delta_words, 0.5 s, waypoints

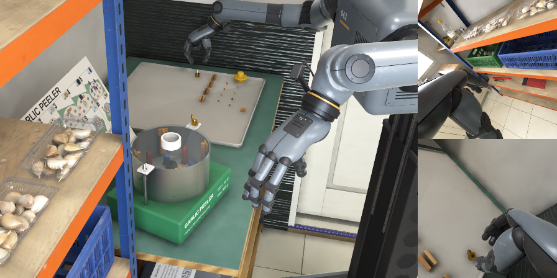R -14 879 1915, 0 100 0, -100 0 0, 32, tips 17 20 124, 25 69 125, 6 69 125, -13 40 67. L 136 573 757, 0 100 1, 77 -1 64, 96, tips 17 13 122, 29 -106 123, 6 -107 125, -18 -107 121. Base. Camera 958, 2 54 84, 100 -3 0

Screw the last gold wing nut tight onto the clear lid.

R right 1 down 19 tipaway 0 close 5t500505500i500500500m500500500r500500500 L right 0 tipaway 0 B500500500
